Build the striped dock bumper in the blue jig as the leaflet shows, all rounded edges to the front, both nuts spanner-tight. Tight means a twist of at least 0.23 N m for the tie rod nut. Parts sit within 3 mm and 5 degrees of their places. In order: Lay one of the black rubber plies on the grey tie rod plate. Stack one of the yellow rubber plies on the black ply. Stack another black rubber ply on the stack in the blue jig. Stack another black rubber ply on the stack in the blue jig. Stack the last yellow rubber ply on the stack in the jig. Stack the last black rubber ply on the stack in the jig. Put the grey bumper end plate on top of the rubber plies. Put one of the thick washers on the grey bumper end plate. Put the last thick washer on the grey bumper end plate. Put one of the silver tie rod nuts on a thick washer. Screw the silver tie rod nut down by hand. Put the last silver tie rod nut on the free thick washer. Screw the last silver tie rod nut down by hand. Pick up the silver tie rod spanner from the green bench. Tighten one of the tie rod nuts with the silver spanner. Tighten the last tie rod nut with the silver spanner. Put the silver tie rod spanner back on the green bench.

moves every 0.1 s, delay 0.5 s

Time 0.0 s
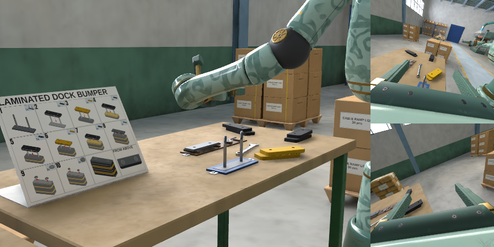C510 R711527707449512585586507551110e728507590 L528537593550506586586500449110e556505509

hold
R497498501499499498500 L501499503499500500500
R493497503498498496500 L502497508497499500495
R485493507495496491500 L504494517493498500500
R475490510492493485500 L506491526489496500494
R466486512490489481500e555458535 L507488535486494500500
R460483513489485480500e542467548 L508486540485493500495
R458481515488483479500e529476559 L508484542484492500500
R460482516488483479500e521475568 L508485542484491500495
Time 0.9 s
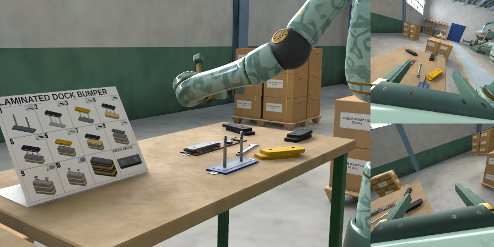C510 R709526708448516584585505552110e730506590 L529536595550509586587498450105e557505509

R460481515489481481500e513471576 L508484543485489500500
R460480514489479483500e502472578 L508484543485489501495
R460479514488477485500e493466580 L508483543486489501500
R460479514488476487500 L508483542486488501495
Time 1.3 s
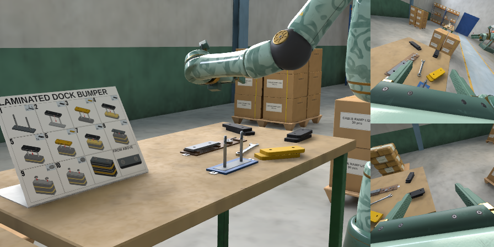C510 R693520713442543569573490568110e749492604 L532531611543527586590488459094e557506510

R463480513489477490500 L508485540487488501500
R466481511491478493500 L507486536489488501500e495493538
R474483508493482495500 L506487528492491501500e498494532
R484488505495489497500 L504491517495494501500
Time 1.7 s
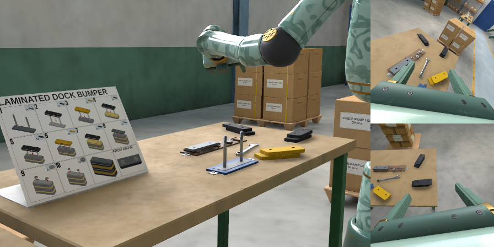C510 R676512719440568542546487588110e754481636 L535524629530547583595480476084e553504518

R492494502498495499500 L502495508497497501500
hold
hold
R500499500500500501500
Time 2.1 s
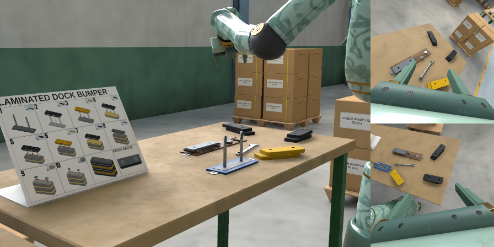C510 R660503725442581510513497599110e745462666 L538518646516561577598479496079e549501533

hold
hold
hold
B501498500
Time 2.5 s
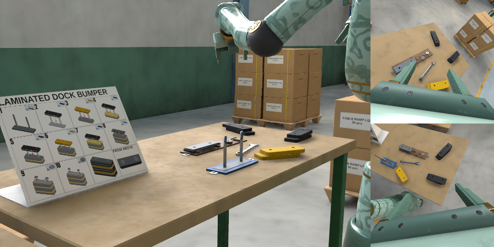C510 R657501726443582504506500600110e739453673 L539517649513565575598480501079e548499539

B505494499
B509489497
B513483496
B518478495
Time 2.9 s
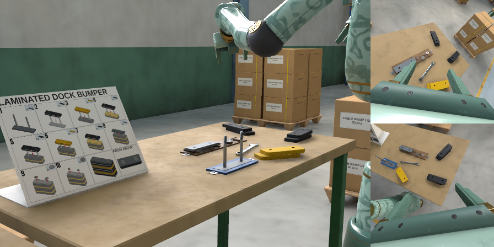C510 R656501726442582503506500600110e739453673 L539517649513564575598480501079e548499539

B522473494
B524469494
B527466493
B529465492
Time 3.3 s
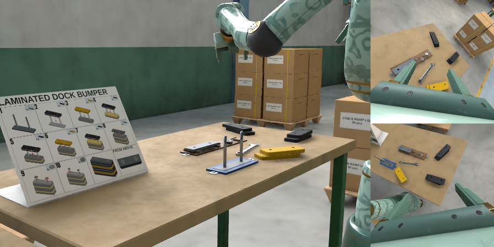C510 R658501729443582504507500600110e740453676 L540517653513564575598480500079e548499543

B529464492
B529463492
B528464492
B527466493
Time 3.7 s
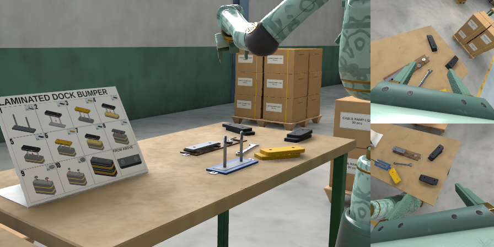C510 R662501745443582505508500600110e743453689 L543517671515564575598480498079e549499559

B525469494
B522473494
B519477495
B514482496
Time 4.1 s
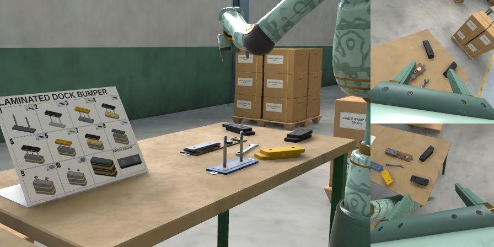C510 R668501765443582506511500599110e748453706 L547517694516564575598480496079e551499581

B510487497
B505493499
hold
hold
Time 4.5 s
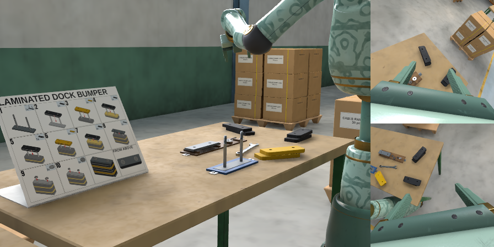C510 R673501781443582507513500599110e752453721 L551517712518565574598480494079e552499600

R500499498
hold
hold
hold
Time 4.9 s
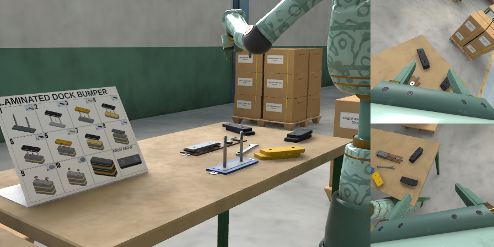C510 R675501787443582507513500599110e754453728 L552517719518565574598480494079e553499608

hold
hold
L501500501
L507504508498499498500
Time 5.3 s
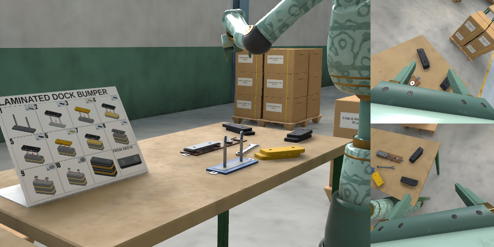C510 R675501786443582508513500599110e754453728 L552517718518564574598480494079e553499608

L516509519495498495500e502494521
L526513530492497492500e502489533
L534516538489496492500e506483545
L538518541486494494500e510477552
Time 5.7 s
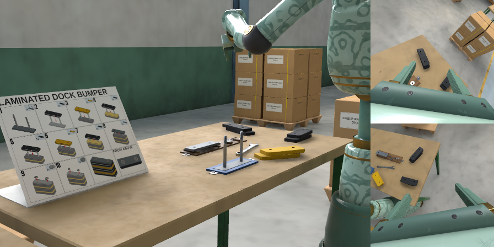C510 R675501786443582508513500599110e754453728 L552517718518564574598480494079e553499608

L537517542484491498500e515469557
L529514539484487503500e518462558
L515506536487485509500e522457553
L499496533491483513500e525455548
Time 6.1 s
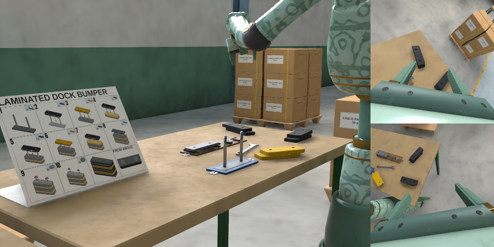C510 R675501786443582508513500599110e754453728 L560522728522569569596471499079e554497617

L487484529496482516500e526457539
L479475524500483517500e523462529
L478471520502486515500e522468522
L481474515503489511500e517477515
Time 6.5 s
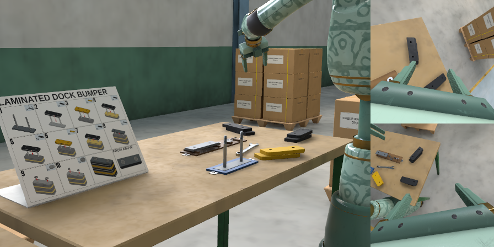C510 R675501786443582508513500599110e754453728 L574529746513583554594472520079e560485640

L489482509503493507500e510487508
hold
L498498500
hold
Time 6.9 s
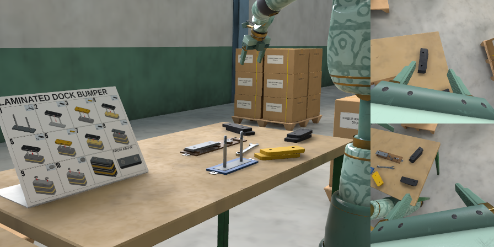C510 R675501786443582508513500599110e754453728 L568522758482585549590494544079e571467658

hold
hold
R500502500 L500502499
R500506499e500509500 L500506499e500505500
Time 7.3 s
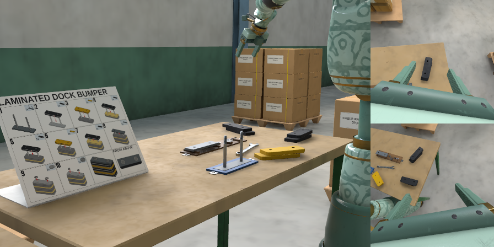C510 R675501786443582508513500599110e754453728 L564516761471582549586500551079e575461662

R500511499e500518499 L500511500e499510501
R500516500e500523500 L500516500e498515501
R500520500e499525500 L500519500e497518501
R500522500e499526500 L500523500e498521501
R500526499e499528500 L500526500e499524501
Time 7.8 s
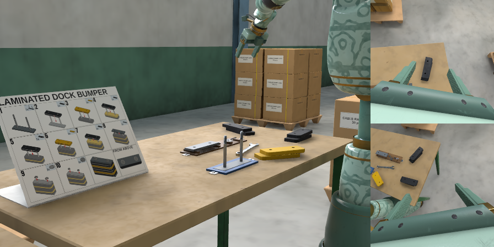C510 R675502786443582508513500599110e754453728 L564517761471582549586500551079e575461662

R500527499e499529500 L500527499e499524501
R500521500e499525500 L500522499e497520500
R500518500e499522500 L500519499e497519501
R500518499e499521500 L500518500e497518501
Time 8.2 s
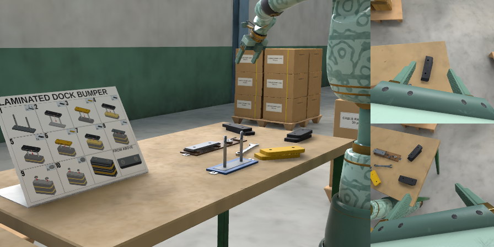C510 R675510786443582508513500599110e754462728 L564525761471582549586500551079e575467662

R500520499e499524500 L501520500e497520501
R500520500e499525500 L501519500e496520501
R500520500e499525500 L500520500e496520501
R500520499e499524500 L499520499e495519501
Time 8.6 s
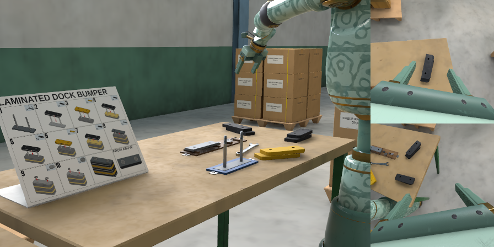C510 R675520787443582507513500599110e754474727 L564536761471582549586500551079e574477663

R500519499e499523500 L500520499e495519501
R500518500e499523500 L500518500e495519501
R500521499e499525500 L500521500e495521501
R499522499e498526500 L500522500e495521501
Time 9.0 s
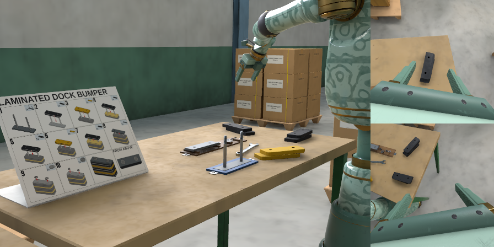C510 R675529787443582508513500599110e753484727 L564544761471582549586500551079e573485663

R499520500e498525500 L500520499e495520501
R500517500e499522500 L500517499e494517501
R500518499e499522500 L500518499e494518502
R500520499e499523500 L500520500e495519502
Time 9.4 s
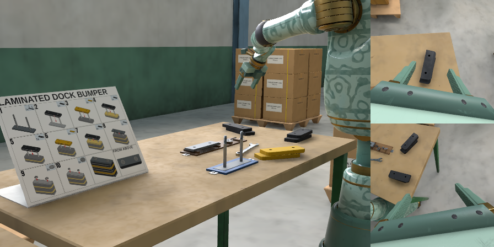C510 R675538786443582508513500599110e753494727 L564553761471582549586500551079e571493663

R500518500e499523500 L500519500e494519502
R500519500e498525500 L500520500e493520502
R500521499e498526500 L500520499e493520502
R500520499e498525500 L500520499e493520502
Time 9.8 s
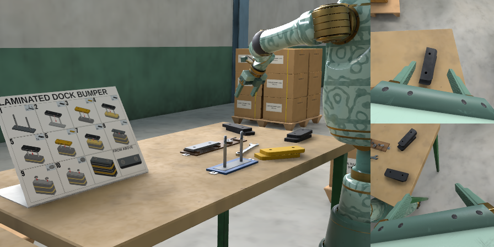C510 R675546786443582508513500599110e753505727 L564562761471582549586500551079e568502663

R500519500e498523500 L500519500e493519502
R500520500e498524500 L500519500e493520502
R500518499e498524500 L500518500e492519502
R500516499e498525500 L500516499e491517502
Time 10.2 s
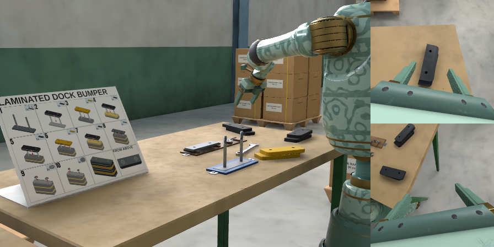C510 R675555786443582508513500599110e752515727 L564571761471582549586500551079e566510664

R500512499e498521500 L501511499e492513502
R501507499e499513500 L500506499e495508501
hold
R500500499
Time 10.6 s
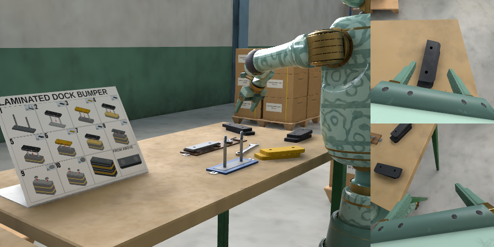C510 R675564787443582508513500599110e752526727 L564579761471582549586500551079e563519665

L501500500
hold
hold
L499505500
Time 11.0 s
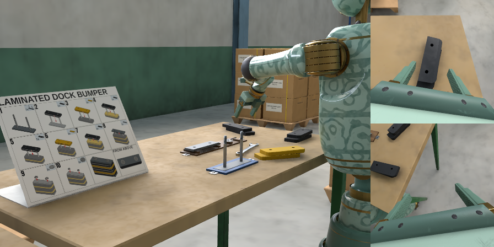C510 R675568786443582508513500599110e751535726 L564584761471582549586500551079e559524665

L498512501
L496521503
L495527504500499500500
L496524504
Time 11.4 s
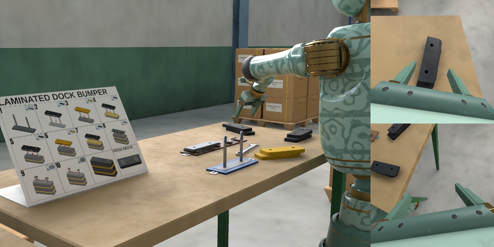C510 R675568786443582508513500599110e751534726 L564584761471582549586500551079e559524666

L498518502
L500513500
L500510499
L500506500
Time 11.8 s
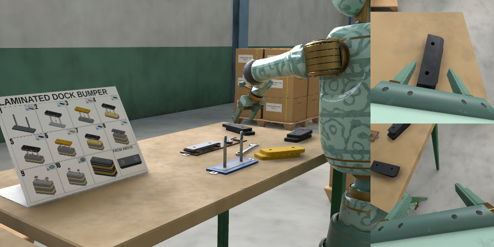C510 R675568786443582508513500599110e751534726 L563590762471582549586500551079e561528666

hold
hold
L500500499
L500500499500500500472
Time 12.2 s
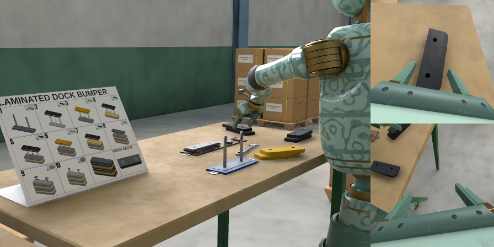C510 R675568786443582508513500599110e751534726 L562598763470582549585500552079e565533667

hold
hold
hold
L500499500
L500494500500500500495
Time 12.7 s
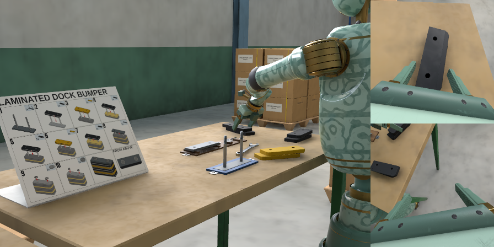C510 R675568786443582508513500599110e751534726 L562599763470582549585500552079e566534667

L499487498
L497480488499503500500
L495477475498506500500
L492479462498509499500
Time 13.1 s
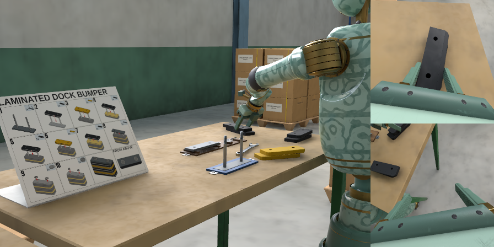C510 R675568786443582508513500599110e751534726 L562599763470582549585500552055e566534667

L491483453497511499500
L490484448496511499500
L490484448496512499500
L490484449496512499500
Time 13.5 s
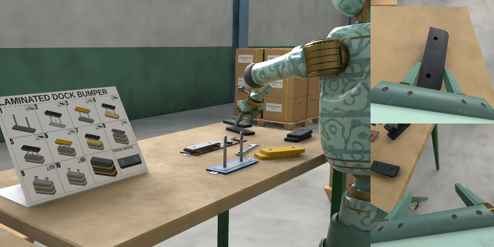C510 R675568786443582507513500599110e751534726 L561593760472582549587501549055e561531665

L490484449497512499500
L490484449497512499500
L490484448497512499500
L490484448498512499500
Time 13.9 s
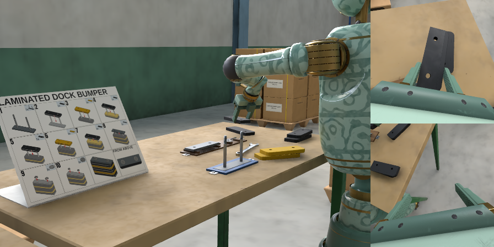C510 R675568786443582508513500599110e751535726 L558585740480585549594501535055e542523650

L490484448499512499500
L490485448499512499500
L490487448499513499500
L489490448499513499500
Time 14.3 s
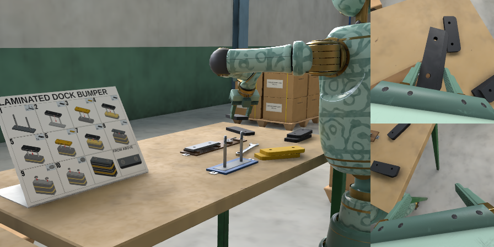C510 R675568786443582508513500599110e751535726 L554579718490587549598502518055e529517630

L489492447499513499500
L490494446500512499500
L490496446501512499500
L489498446501513499500
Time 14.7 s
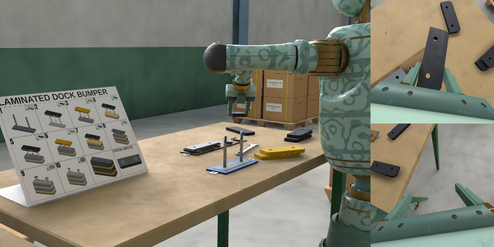C510 R675568786443582508513500599110e751535726 L550572696500588548600500500055e523513606

L489499446501513499500
L489500446501513499500
L490500446501513499500
L489499446502512499500e535506458
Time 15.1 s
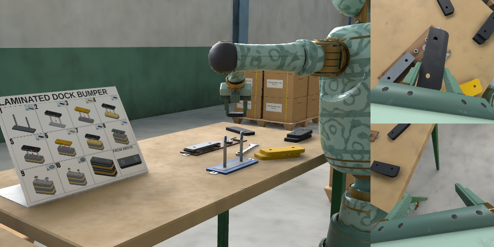C510 R675568786443582508513500599110e751535726 L546569673510588547598499481055e526512580

L489499446502512499500e534507463
L489500446502513499500e533507468
L489500447503512499500
L491501450503511498500
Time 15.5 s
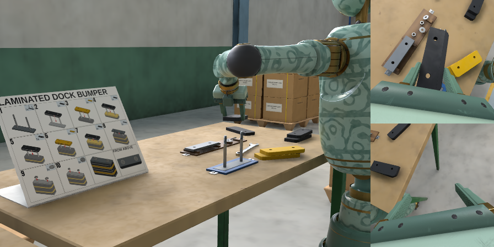C510 R675568786443582508513500599110e751535726 L541569650520586546593498462055e537514555

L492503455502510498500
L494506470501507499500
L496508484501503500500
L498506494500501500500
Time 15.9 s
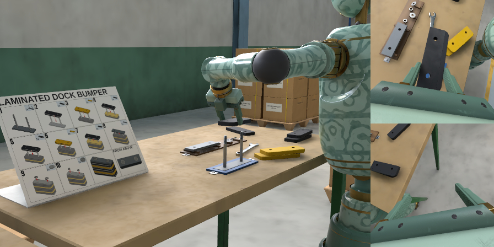C510 R675568786443582508513500599110e751535726 L537569627530584545584499446055e552516539

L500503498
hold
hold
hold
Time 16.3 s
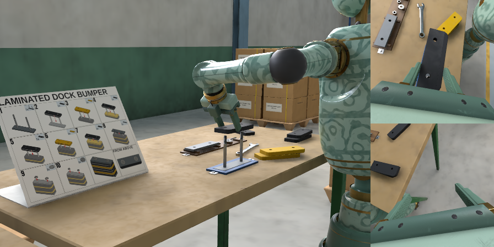C510 R675568786443582508513500599110e751535726 L534570612537582544577500436052e561516533

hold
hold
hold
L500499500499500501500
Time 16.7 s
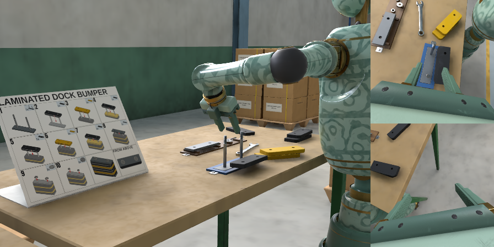C510 R675568786443582508513500599110e751535726 L534572611537582544577500436050e561516533

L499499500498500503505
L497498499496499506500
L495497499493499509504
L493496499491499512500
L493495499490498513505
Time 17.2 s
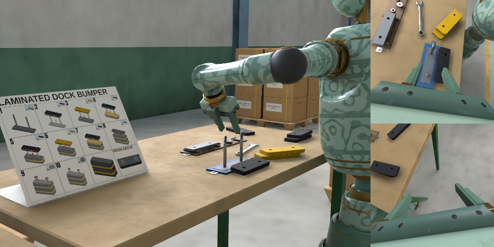C510 R675568786443582508513500599110e751535726 L534572611537582544577500436050e561516533

L493495499490498513500
L493495499490499513505
L492494499490499514500
L492494499491498514504
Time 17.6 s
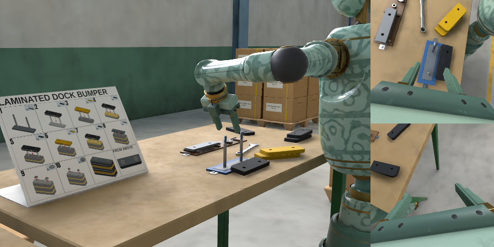C510 R675568786443582508513500599110e751535726 L533571611530587539577502436059e561515533

L494495499492498512500e494500504
L495495499492499510500e493500504
L496496499494499507500e494498504
L498498499496499504500e495500504
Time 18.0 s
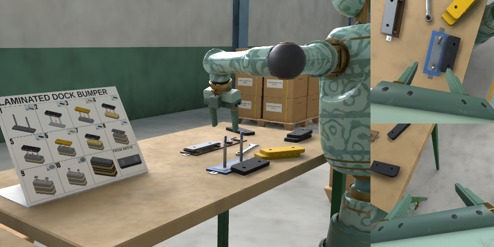C510 R675568786443582508513500599110e751535726 L530569610511596525578507437069e560513534

hold
hold
hold
hold
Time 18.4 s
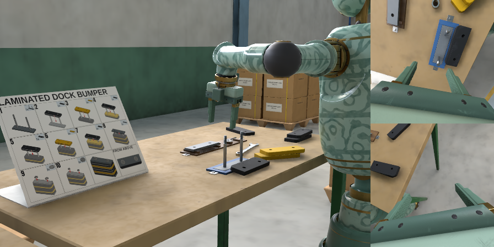C510 R675568786443582508513500599110e751535726 L527567610493599513577514438073e557512535

hold
B496495500
B491488500
B485480500
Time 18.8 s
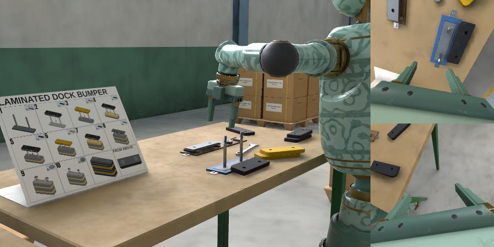C510 R675568786443582508513500599110e751535726 L526566609489599509577514438073e556512536

B480474500
B477470501
B477470501
B480473500
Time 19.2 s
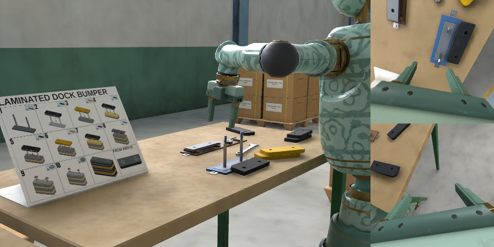C510 R675568786443582508513500599110e752535726 L527567610489599509577514438073e557512536

B483478500
B489486500
B495494500
hold
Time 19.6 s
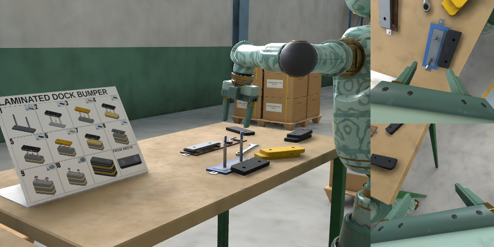C510 R689568788443582508513500599110e765535728 L540566611489599509577514438073e570512537

hold
hold
hold
hold
